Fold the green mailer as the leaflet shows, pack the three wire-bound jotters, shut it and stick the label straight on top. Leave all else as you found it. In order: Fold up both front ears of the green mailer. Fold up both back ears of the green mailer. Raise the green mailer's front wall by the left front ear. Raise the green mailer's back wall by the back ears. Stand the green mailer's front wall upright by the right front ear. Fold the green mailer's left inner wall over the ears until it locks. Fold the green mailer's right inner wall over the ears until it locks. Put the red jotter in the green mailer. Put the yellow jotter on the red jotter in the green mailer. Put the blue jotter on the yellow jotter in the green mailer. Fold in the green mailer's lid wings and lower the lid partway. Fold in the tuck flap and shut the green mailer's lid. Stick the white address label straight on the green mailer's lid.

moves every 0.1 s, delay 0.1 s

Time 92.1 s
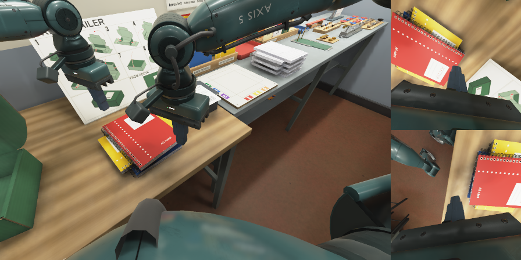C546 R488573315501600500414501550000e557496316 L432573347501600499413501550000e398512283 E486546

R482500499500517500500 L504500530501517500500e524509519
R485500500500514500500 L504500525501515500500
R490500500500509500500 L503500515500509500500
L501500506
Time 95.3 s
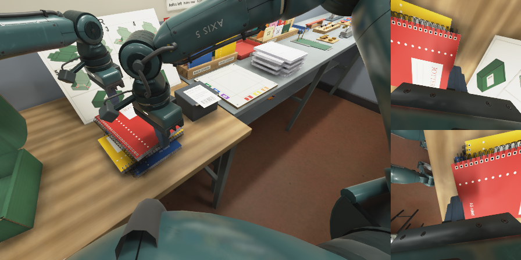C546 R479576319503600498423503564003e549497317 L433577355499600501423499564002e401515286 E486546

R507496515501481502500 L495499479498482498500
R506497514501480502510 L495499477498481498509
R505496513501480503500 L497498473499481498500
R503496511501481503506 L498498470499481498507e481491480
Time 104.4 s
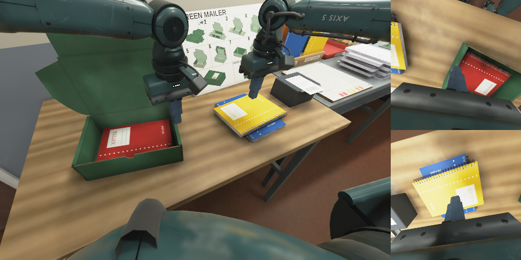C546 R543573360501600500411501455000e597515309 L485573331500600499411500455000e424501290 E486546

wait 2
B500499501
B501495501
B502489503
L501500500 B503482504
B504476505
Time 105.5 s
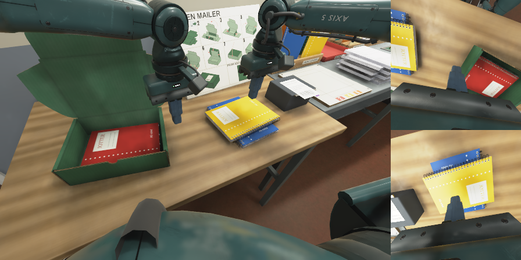C546 R543573360501600500411501455000e599515311 L485573331501600499411500455000e426501290 E486546

B506463509
B507464508
B507465508
B506468507
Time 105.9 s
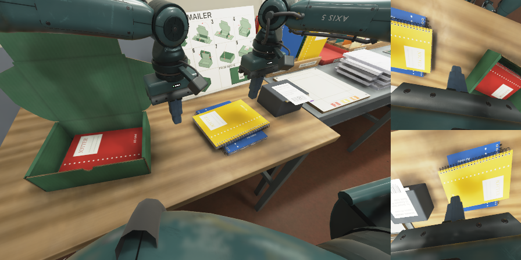C546 R542573360501600500411501455000e598515311 L485573331500600499411500455000e425501290 E486546

B505472507
B504476506
B503481504
B502487503
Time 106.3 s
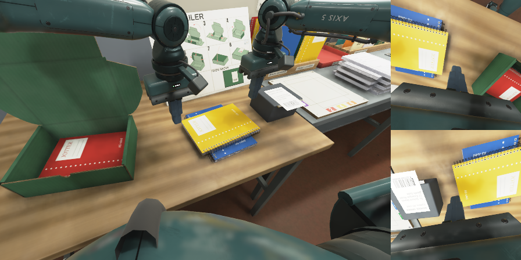C546 R543573360501600500411501455000e598515310 L485573331500600499411500455000e425501290 E486546

B501494501
hold
hold
hold
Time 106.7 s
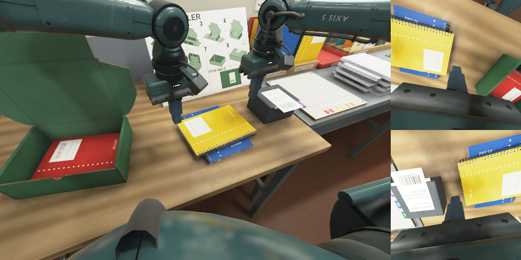C546 R543573360501600500411501455000e597515309 L485573331500600499411500455000e424501290 E486546

hold
R500512498 L502515501
R500524497 L503529501
R501534497 L503538500
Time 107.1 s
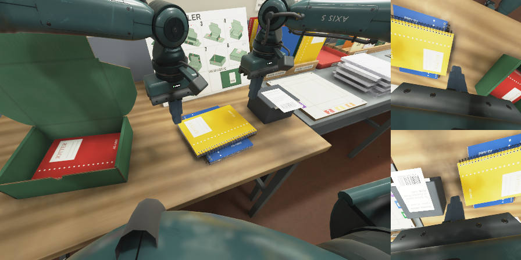C546 R543576359501600500411501455000e598516310 L485577331500600499411500455000e425504292 E486546

R500536499 L502537500
R499534499 L502535500e506514507
R497529498 L503529501
R494517496 L506516504
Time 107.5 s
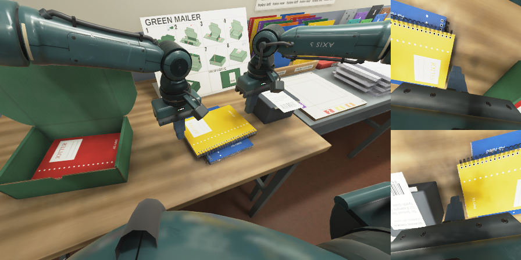C546 R542590359501600500410501455000e597521311 L486591331500600499411500455000e427510294 E486546

R491506495 L508506504
R493500497 L507500503
hold
hold
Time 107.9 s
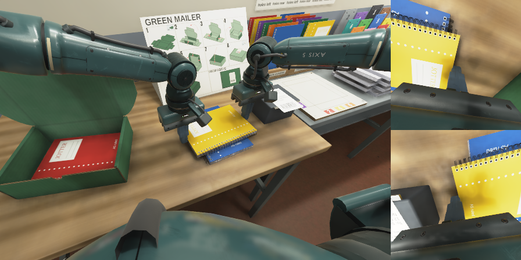C546 R540593358502600500410502456000e596522312 L488594332500600499411499455000e429512295 E486546

R496485499e500492498 L504486501
R495470498e499486497 L504470502
R494455498e499481495 L502454502
R490452495499500501510 L497451499501500498510
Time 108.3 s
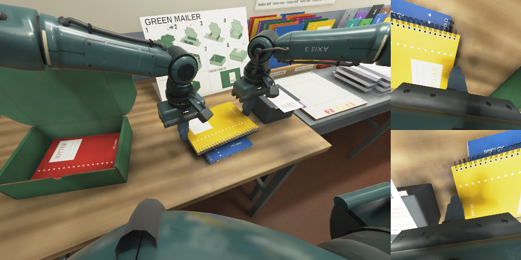C546 R540586357502600500410502456000e596517311 L488587332499600498411498455000e428507293 E486546

R475465488499501502507 L480465494501502498507
R460483479499503502509 L463483489501504498509e462487483
R451494474500504501500 L453493487500505498500e455491480
R450497473500505502507 L452495486501506498511e454495478
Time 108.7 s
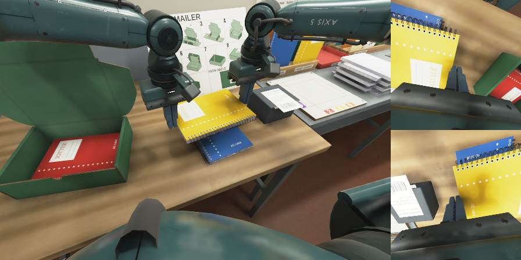C546 R531574353503600500409502459005e591512313 L476576328499600499409498458005e415501287 E486546

R449497473499505502500 L452496485501506498500e454499476
R448497472499505503507 L453496485501506498507e455501473
R449497472499505502500 L452496486501505498500e457503470
R449497472499505503507 L454496486501506498507e460504468
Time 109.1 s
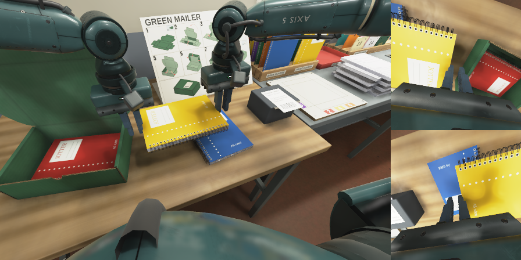C546 R512574343503600500406503466013e578508318 L454575322499600499406498465014e396502276 E486546

R448497472499505503500 L452497486500506498500e462507466
R447496472499504503507 L453496486501506498507e464508464
R452496474500504503500 L456496487501505498500e469509465
R457496476500504503500 L464496489501505497500e475509469
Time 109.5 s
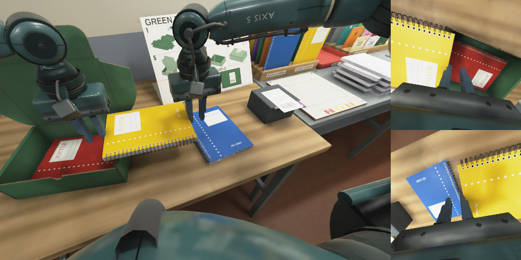C546 R494573333504600500404503473021e563505320 L433575316498600499404498472021e381505261 E486546

R471497484 L479498493
R485498493
L504498500
hold
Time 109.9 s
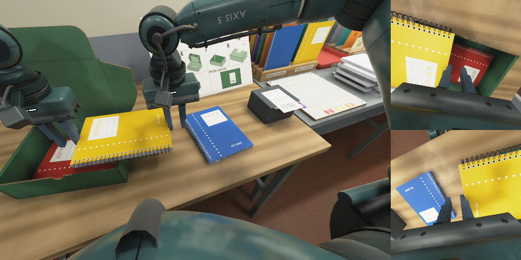C546 R486573328503600500403503476021e557504321 L424574313499600499403499476022e377507256 E486546

hold
hold
B500502499
B499507498
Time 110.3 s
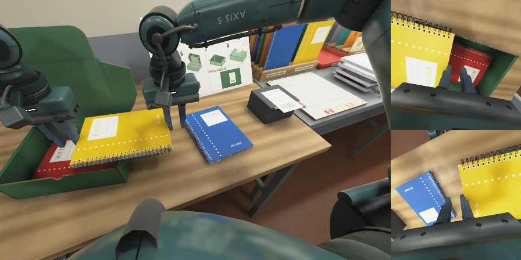C546 R486573328503600500403503476021e557504321 L423574313499600499403499476022e377507256 E486546

B497513496
B496519495
B495525493
B495529492
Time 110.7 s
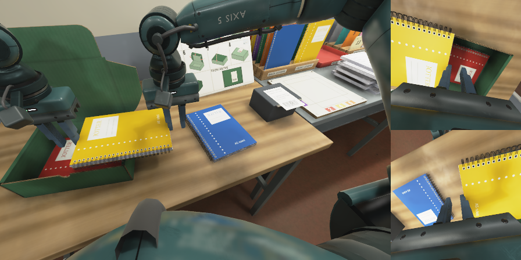C546 R486573328503600500403503476021e557504321 L423574313499600499403499476022e377507256 E486546

B494533491
B493535490
B493537489
B493537489
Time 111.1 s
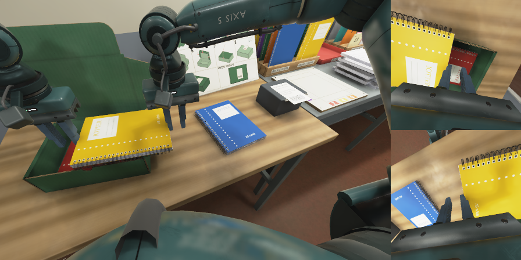C546 R486573328503600500403503476021e557504321 L424574313499600499403499476022e377507256 E486546

B493537490
B493535490
B494533491
B495530491
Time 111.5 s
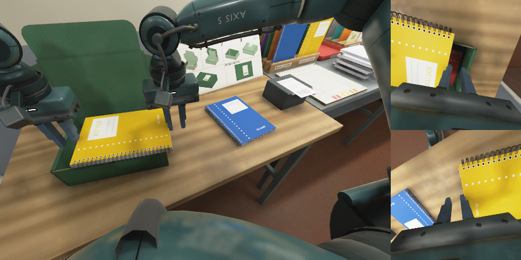C546 R486573328503600500403503476021e557504321 L424574313499600499403499476022e377507256 E486546

B495526493
B496520494
B497514496
B499509497
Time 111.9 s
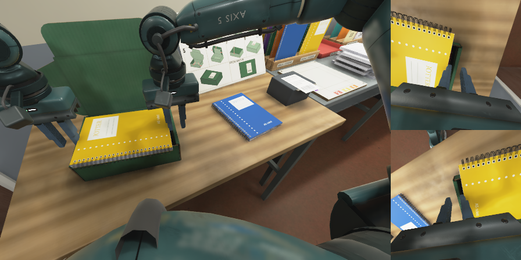C546 R486573328503600500403503476021e557504321 L424574313499600499403499476022e377507256 E486546

hold
hold
hold
hold
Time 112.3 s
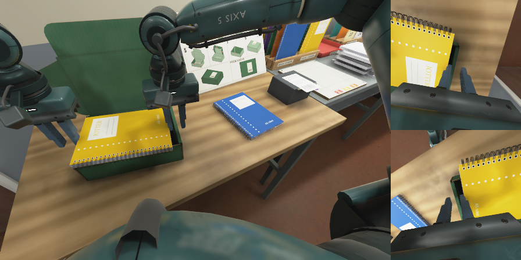C546 R486573328503600500403503476021e557504321 L424574313499600499403499476022e377507256 E486546

hold
R490502512500499503500 L501500511500499498500
R487507524500498503500 L498502521500498498500
R485511529500497502500 L497505525500498498500
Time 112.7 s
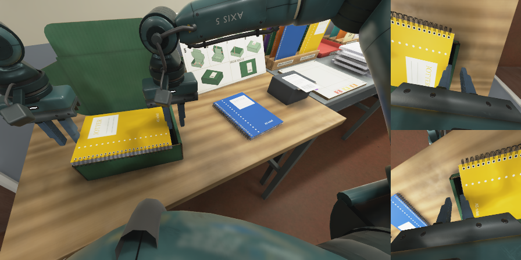C546 R484575333503600500403502475022e555506322 L422575317499600498403499474022e378507258 E486546

R487512525500497502500 L498506522501498498500
R490513515 L500507514
R495513506 L504507507
R500508501500499502500 L509505503
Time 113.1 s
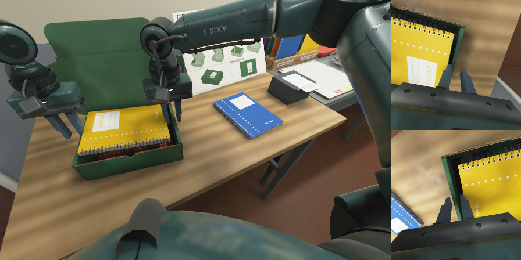C546 R482581340503600500404502473022e552511324 L420578323499600498404499472022e380509262 E486546

R504504501 L512503503
R502503500 L511507503
R498505499 L506513502
R495512499 L503520501e501505504
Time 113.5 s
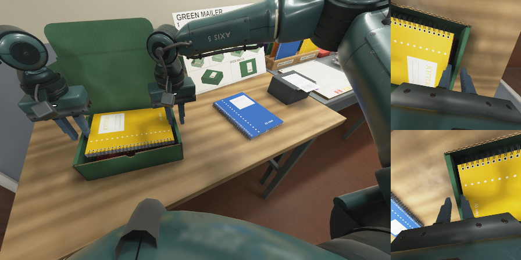C546 R484583341502600500404502473022e554512324 L422582323499600499404499472022e380510264 E486546

R494517499 L503524502
R494518501e495506502 L503523503
R494514502 L503519505
R494510502 L503513505
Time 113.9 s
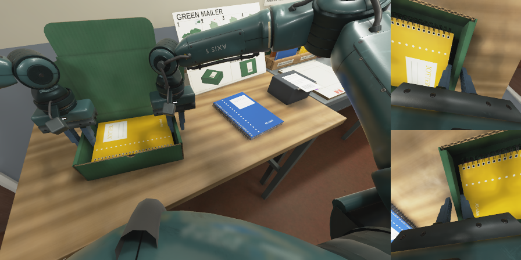C546 R484591342503600500404503473022e552515325 L422592324499600499404499472022e381513267 E486546

R494508501 L504509504
hold
R495502500
hold
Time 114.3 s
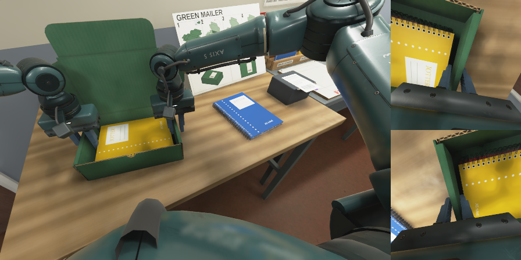C546 R483592343502600500404502472022e551516326 L421594325499600499404499472022e381515268 E486546

hold
R498502501 L501501501
R501500501 L499498500
R501489502 L499487500
R500475502 L500473500
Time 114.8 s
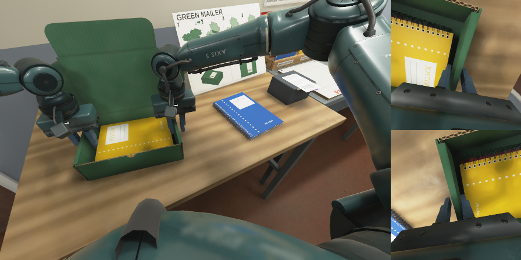C546 R484591342501600500404501472024e553516325 L421592325500600499404500472024e380514266 E486546

R499461501 L500462500
R501458497500500500492 L501458498500500500492e502481491
R509468485500501500500 L508467486
R517482470500501500486 L516480472500501500487
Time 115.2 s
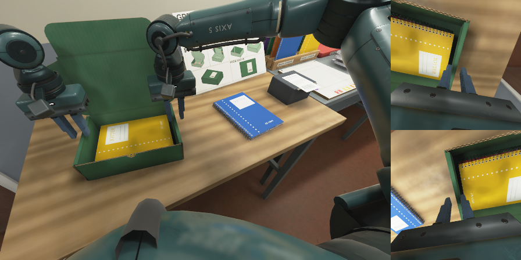C546 R485576340501600500404501473016e556509323 L422577323501600499404500472016e380508262 E486546

R522492462500502500500e525485491 L521490463500502500500
R522496460500502500492e524486490 L521494462500502500492
R521497461499502500500 L520496464499502500500
R518498466499502499500 L518497470
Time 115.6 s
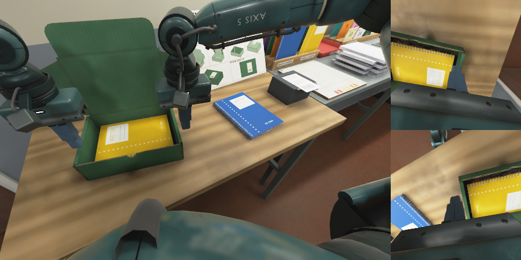C546 R494573324500600500403500475000e566503319 L431573308500600500403500475000e378505256 E486546

R511499480 L511498482
hold
hold
hold
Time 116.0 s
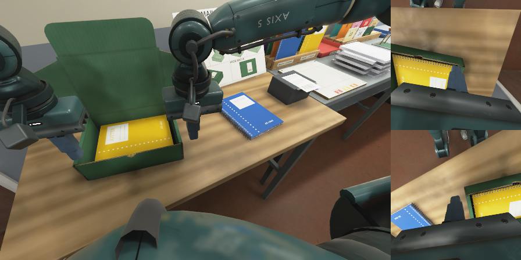C546 R496573319501600500403501476000e569502318 L434573303501600499403500475000e378505255 E486546

hold
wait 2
R501500500 L501500501
hold
hold
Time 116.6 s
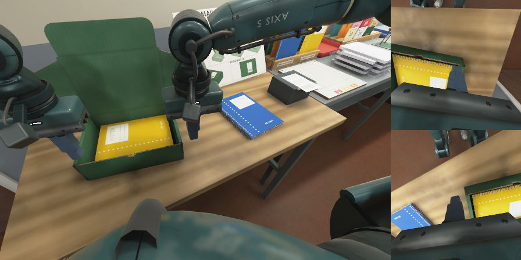C546 R497573319501600499403501476000e569503318 L434573303501600499403500475000e378505255 E486546

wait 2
B501498499
B502494498
R500500501 B502489496
B503485494
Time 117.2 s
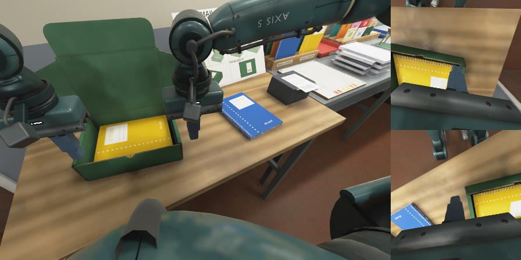C546 R497573319501600500403501476000e570502318 L434573303501600499403500475000e379505256 E486546

B504481492
B506477490
B506473489
B507470488
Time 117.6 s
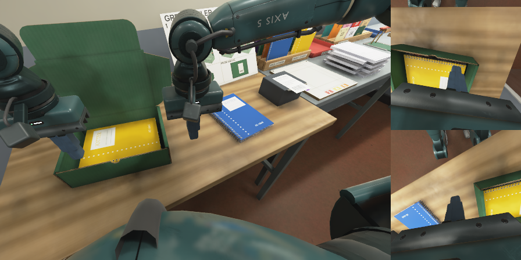C546 R497573319501600500403501476000e571503319 L434573303501600499403500475000e380505257 E486546

B507468487
B508465485
B509463484
B509462484
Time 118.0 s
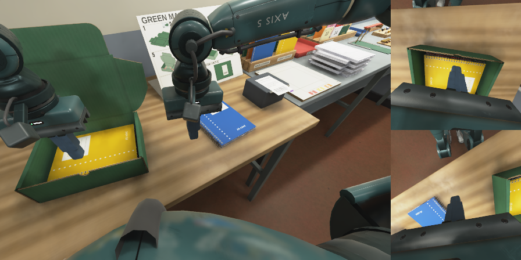C546 R496573319501600500403501476000e571503319 L434573303501600499403500475000e380505257 E486546

B509461484
B509460484
B509460483
B509461483
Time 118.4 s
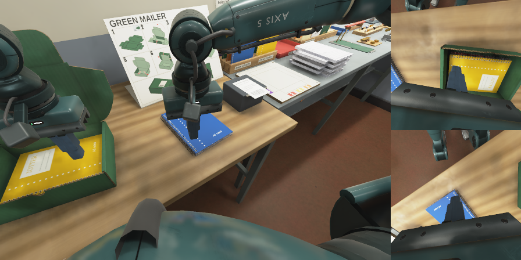C546 R496573319501600500403501476000e571503319 L434573303501600499403500475000e380505257 E486546

B509462484
B509463485
B508465486
B507467486
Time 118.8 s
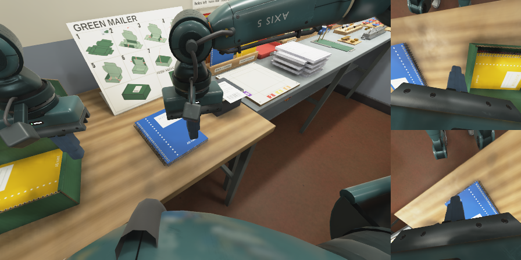C546 R496573319501600499403501476000e571503318 L434573303501600499403500475000e379505257 E486546

B507470487
B506473489
B505477491
B504481492
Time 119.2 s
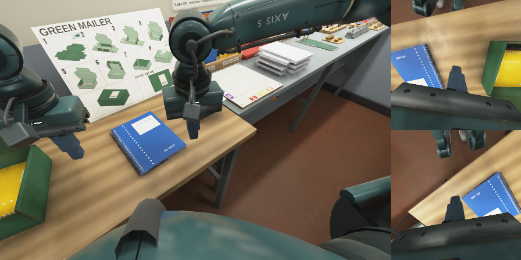C546 R496573319501600499403501476000e570503318 L434573303501600499403500475000e379505256 E486546

B504485494
B503489495
B502494497
hold
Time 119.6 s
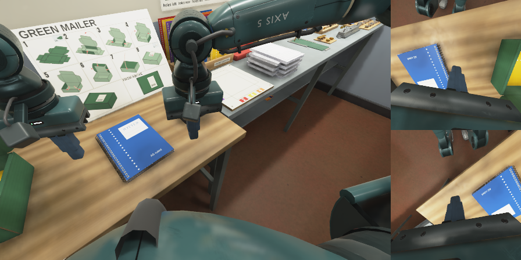C546 R496573319501600499403501476000e569503318 L434573303500600499403500475000e378505255 E486546

hold
hold
hold
R494500503500506500500 L492500517500506500500
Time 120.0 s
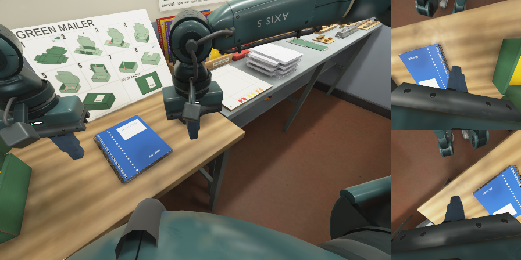C546 R496573319501600500403501476000e569503318 L434573303501600499403500475000e378505255 E486546

R488501505500513500500 L484501534500513500500
R484502506500517500500 L480502544500517500500
R484501504500518500500 L481501545501519500500e508506518
R484500501500519500500 L484500543501519499500e511504519
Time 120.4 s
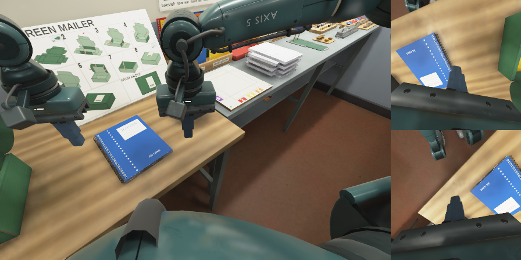C546 R492573321501600499400501494000e563502319 L428573317500600499400500493000e380508262 E486546

R484500498500520500500 L486500542501520500500
R485500495500520500500 L490500539501520500500
R485499493501519500500 L494499536501519500500
R485500491501519500500e482490496 L498500533501519500500
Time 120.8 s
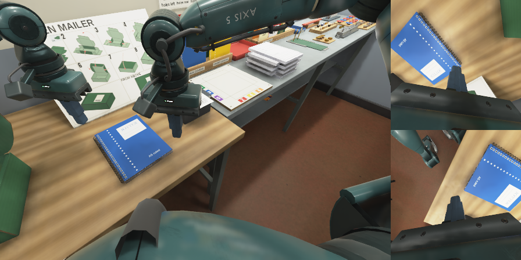C546 R485573320501600499403501523000e556500319 L422573334501600499402501522000e385510271 E486546

R485500490500519500500e482490495 L500500530501520500500
R486500488500519500500 L503500528501520500500
R486500486500520500500 L506500526501520500500
R486500486500519500500 L508500523500519500500
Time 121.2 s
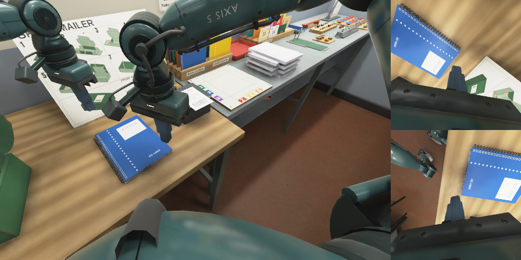C546 R479573315501600500413501548000e549496316 L423573346501600499412501548000e393514279 E486546

R485500486500519500500 L510500520500519500500e519503516
R487500486500518500500 L511500517501518500500e518502515
R488500488500516500500 L511500514501516500500e515502511
R493500493500510500500 L507500508501510500500
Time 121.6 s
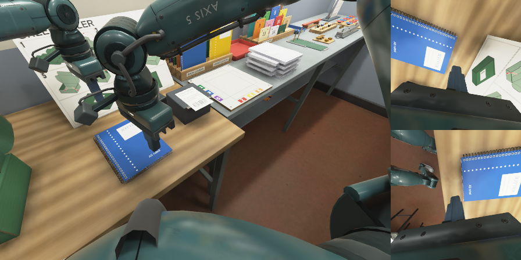C546 R473573310501600500429501570000e542493314 L427573354501600499428501569000e400515285 E486546

R497500498 L503500503
hold
hold
hold
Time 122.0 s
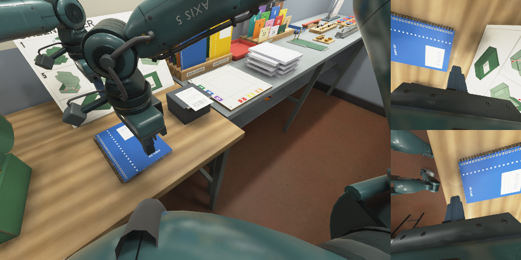C546 R472573308501600500433501574000e541493314 L428574356501600499432501573000e401515286 E486546

hold
L499500500
hold
L499500500
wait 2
R499513502 L500516497
R498526504 L499533495
R498536504 L499543496
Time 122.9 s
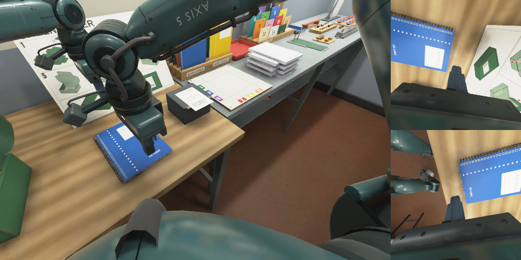C546 R471577309501600500433501574000e539495315 L428578355501600499432501574000e399518286 E486546

R499539502 L500542498
R500540500e487516506 L501540499e500516504
R499535501e487514504 L502536498e501513503
R496522505 L505522495
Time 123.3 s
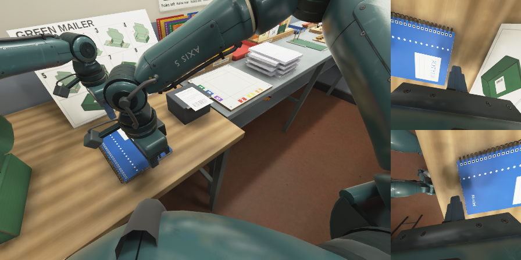C546 R471593310502600499433501574000e534502318 L428595354501600499432501574000e398525287 E486546

R493509507 L507508492
R494501506 L505500494
L503500497
hold
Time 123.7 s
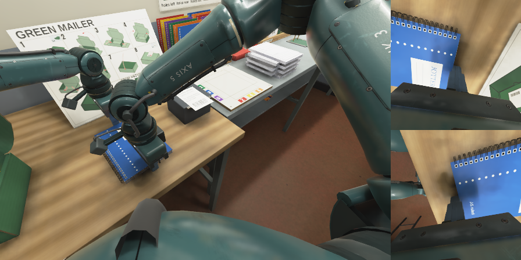C546 R469597312502600499433502574000e532504318 L429598352500600500432500573000e397525286 E486546

hold
R497485503 L503486498
R496470504 L504470497
R496454504 L505454497499500499500
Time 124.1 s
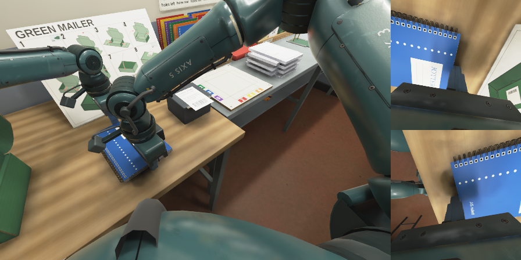C546 R469591312502600499433503574000e534502318 L429593352500600500432500573000e397523285 E486546

R498449505501499501510 L505450496499499499510e502475495
R504458506501494502506 L503460490499494499506
R512472507501487502508 L503474482498488499508
R516485509501483502500 L504488476498484498500
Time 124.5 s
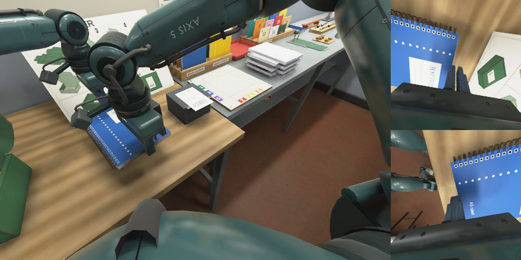C546 R472576312503600498426503568000e541496316 L428578349499600500425499567000e396515282 E486546

R519492509501481502509e525499502 L503494475498482498509
R518495510501481503500e525501502 L504497473498481498500
R517496510501480503512e524503502 L505497473498481498507
R516496510501480502500 L506497472499481499500
